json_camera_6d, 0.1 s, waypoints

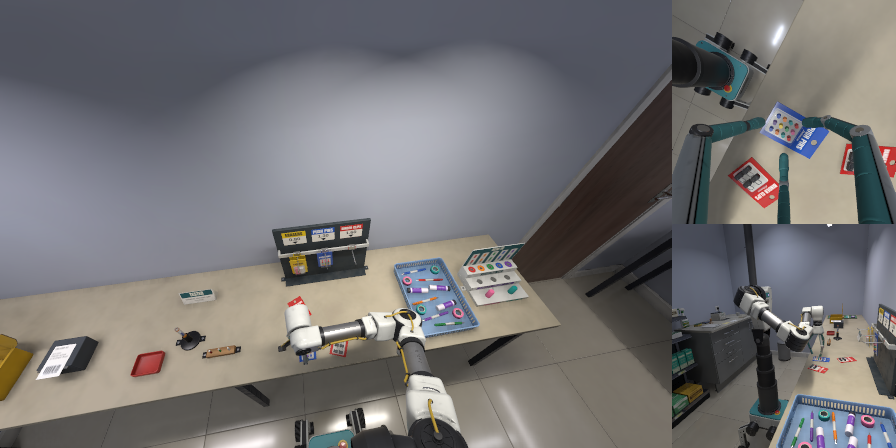R -121 506 976, 0 69 72, -16 -71 69, 64, tips 0 -39 199, 33 19 199, -34 19 199. Base. Camera 1100, 0 -69 -72
{"arm": {"position": [-0.121, 0.506, 0.976], "rotation": [-0.987, 0.119, -0.109, -0.161, -0.710, 0.685], "gripper": 0.064, "thumb": [0.000, -0.039, 0.199], "index": [0.033, 0.019, 0.199], "middle": [-0.034, 0.019, 0.199]}, "base": [0.000, 0.000, 0.000]}

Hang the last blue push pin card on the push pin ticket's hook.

{"arm": {"position": [-0.120, 0.526, 0.997], "rotation": [-0.986, 0.119, -0.114, -0.165, -0.712, 0.683], "gripper": 0.064, "thumb": [0.000, -0.039, 0.199], "index": [0.033, 0.019, 0.199], "middle": [-0.034, 0.019, 0.199]}, "base": [0.000, 0.000, 0.000]}
